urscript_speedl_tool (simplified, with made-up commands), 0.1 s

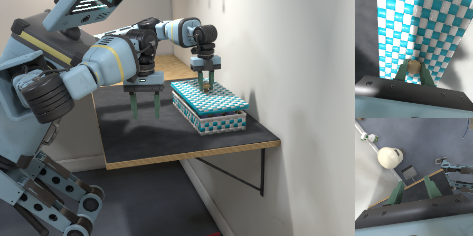R -107 407 1197, 1 100 0, -100 1 8, 53. L 94 469 1676, 0 100 0, 97 0 24, 30. Base. Camera 590, -1 33 94, 100 4 0

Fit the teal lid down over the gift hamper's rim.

right: speedl(in_tool([0.000, 0.000, 0.000, 0.00, 0.00, 0.00]), a=5)
right: rq_move(132)
left: speedl(in_tool([-0.006, -0.005, 0.021, 0.00, 0.00, 0.00]), a=5)
left: rq_move(208)
set_base([0.000, 0.000, 0.00])
